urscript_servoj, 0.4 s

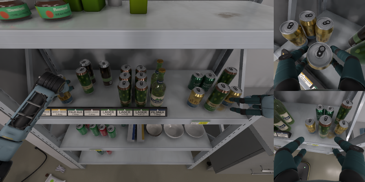R joints -7 35 44 137 60 -99 87, 416 -402 208, 70 9 -71, 14 -99 0, 75, tips 19 -46 131, 19 46 131, -19 46 131, -19 -45 131. L joints 29 42 -20 100 12 -87 145, 594 409 102, 55 43 -72, 61 -79 0, 52, tips 19 34 131, 19 -34 131, -19 -36 131, -19 36 131. Torso joints 933. Base. Head 0 45. Camera 135 0 556, 70 0 -71, 0 -100 0
servoj([-0.1169, 0.6131, 0.7689, 2.3893, 1.0422, -1.7237, 1.5178]) # right
rq_move(83) # right
set_thumb([0.019, -0.046, 0.131]) # right
set_index([0.019, 0.046, 0.131]) # right
set_middle([-0.019, 0.046, 0.131]) # right
set_ring([-0.019, -0.045, 0.131]) # right
servoj([0.5003, 0.7305, -0.3578, 1.7500, 0.2110, -1.5133, 2.5380]) # left
rq_move(136) # left
set_thumb([0.019, 0.034, 0.131]) # left
set_index([0.019, -0.034, 0.131]) # left
set_middle([-0.019, -0.036, 0.131]) # left
set_ring([-0.019, 0.036, 0.131]) # left
set_torso([0.933])
set_base([0.000, 0.000, 0.0000])
set_head([-0.0006, 0.7865])

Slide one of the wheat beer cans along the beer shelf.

servoj([-0.1198, 0.6100, 0.7690, 2.3899, 1.0403, -1.7212, 1.5152]) # right
set_index([0.019, 0.045, 0.131]) # right
servoj([0.4544, 0.7190, -0.4199, 1.9099, 0.2477, -1.5050, 2.4987]) # left
rq_move(169) # left
set_thumb([0.019, 0.022, 0.129]) # left
set_index([0.019, -0.013, 0.126]) # left
set_middle([-0.019, -0.012, 0.126]) # left
set_ring([-0.019, 0.011, 0.125]) # left
set_torso([0.934])
set_base([0.000, 0.000, 0.0003])
set_head([0.0006, 0.7861])
